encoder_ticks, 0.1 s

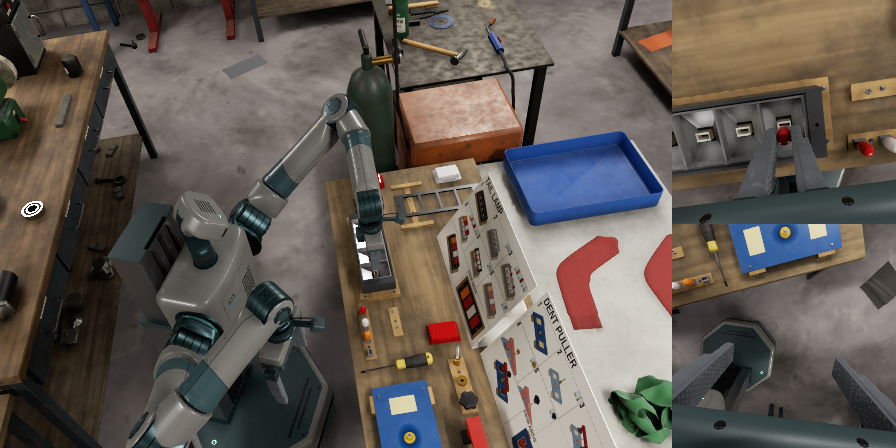R joints 148 48 -101 100 -45 115 -122, 416 -299 346, 0 0 -100, 0 -100 0, 128. L joints 135 44 -119 123 119 -78 91, 470 217 89, 0 0 -100, 38 -92 0, 18. Torso joints 529. Base. Camera 805 -856 1541, -25 62 -75, 96 26 -11
3735,2598,902,3184,1541,3355,663,128,3580,2544,695,3447,3397,1162,3078,18,529,0,0,2048

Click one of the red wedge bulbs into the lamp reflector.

3735,2598,902,3184,1541,3355,663,128,3568,2545,690,3457,3380,1175,3087,0,529,0,0,2048
